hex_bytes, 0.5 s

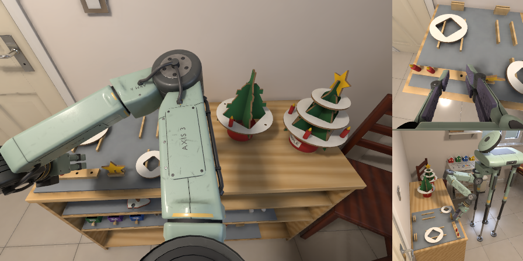R -375 478 326, -11 79 61, 98 -1 18, 36. Base. Head -3 46. Camera 595, 0 72 70, 100 0 0

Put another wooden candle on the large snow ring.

79C4758858BF85E708B39800800800800800
